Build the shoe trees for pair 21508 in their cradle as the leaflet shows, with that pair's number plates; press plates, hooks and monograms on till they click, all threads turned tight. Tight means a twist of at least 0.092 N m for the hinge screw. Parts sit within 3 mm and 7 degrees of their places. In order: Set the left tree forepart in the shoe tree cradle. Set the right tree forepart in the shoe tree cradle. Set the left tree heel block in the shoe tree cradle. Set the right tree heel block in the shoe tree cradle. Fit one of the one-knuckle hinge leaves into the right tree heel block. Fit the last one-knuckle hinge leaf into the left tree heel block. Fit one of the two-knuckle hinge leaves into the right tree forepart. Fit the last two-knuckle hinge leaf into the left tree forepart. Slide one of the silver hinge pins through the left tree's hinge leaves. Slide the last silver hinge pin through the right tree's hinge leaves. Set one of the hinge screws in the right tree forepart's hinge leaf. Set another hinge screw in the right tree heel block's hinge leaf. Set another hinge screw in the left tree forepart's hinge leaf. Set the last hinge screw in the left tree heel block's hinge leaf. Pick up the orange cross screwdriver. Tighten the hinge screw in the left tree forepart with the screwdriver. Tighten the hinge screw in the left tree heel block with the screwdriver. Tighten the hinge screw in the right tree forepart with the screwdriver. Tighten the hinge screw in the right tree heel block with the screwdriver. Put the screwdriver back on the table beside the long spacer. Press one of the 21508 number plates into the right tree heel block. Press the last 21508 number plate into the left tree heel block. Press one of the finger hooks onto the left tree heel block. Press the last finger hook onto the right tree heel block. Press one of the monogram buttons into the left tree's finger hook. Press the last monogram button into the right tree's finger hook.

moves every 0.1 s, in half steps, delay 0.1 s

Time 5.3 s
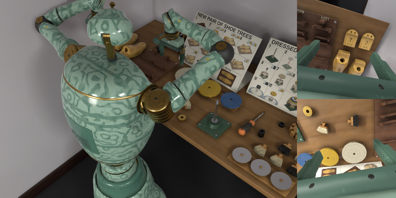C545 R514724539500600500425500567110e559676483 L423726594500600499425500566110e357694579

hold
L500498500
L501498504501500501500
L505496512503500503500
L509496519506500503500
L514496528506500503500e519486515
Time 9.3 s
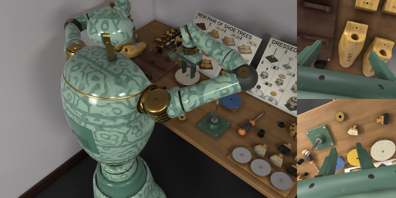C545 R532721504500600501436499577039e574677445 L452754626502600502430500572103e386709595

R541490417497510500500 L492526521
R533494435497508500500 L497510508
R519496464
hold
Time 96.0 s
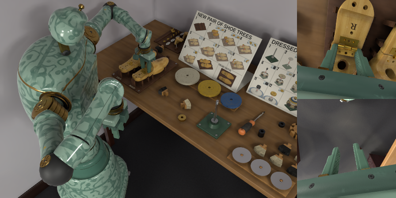C545 R460719424500600499533501594030e426681363 L479768574499600499429500570038e433705629

hold
hold
L499500501500500500510
L497500500500500500508
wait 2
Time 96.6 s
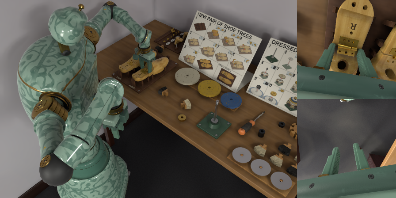C545 R460719424500600499533500594030e426681363 L479768574499600499428500570046e433705629

hold
L500478500
L500450500
L502438509500502500500
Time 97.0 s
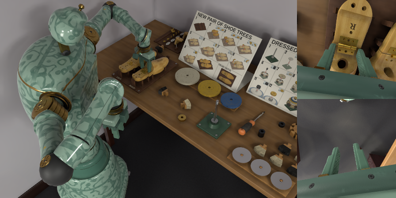C545 R460719424500600499533501594030e426681363 L479765574499600499429500570046e432704629

L503448521500504500500
L508466544500508500500
L512486567500510500500
L516498589500514500500
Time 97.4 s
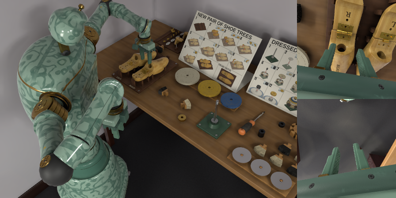C545 R460719424500600499533500594030e426681363 L480756581500600499431500573046e429700630

L521502603500518500500
L523508609500518500500
L522514610501518499503
L520520609501520499500
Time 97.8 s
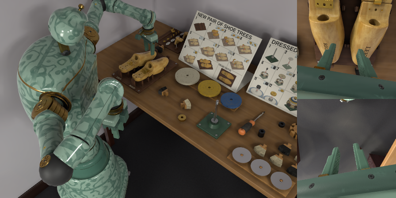C545 R460719424500600499533500594030e426681363 L485757602499600498441501581046e420695631

L520524609501520499500
L522528607503518500500
L522530607501518499500
L521532606501518499500
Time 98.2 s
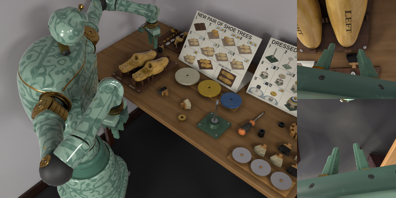C545 R460719424500600499533500594030e426681363 L489762625499600499453501588049e419694631

L521530606503518497500
L522530607503518497500
L522530607501518499500
L521530600503518500500
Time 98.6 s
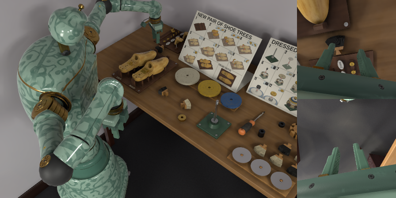C545 R460719424500600499533500594030e426681363 L494769648499600498465501593049e424698631

L520526590503516500500
L513518559504512499500
L506508524
hold
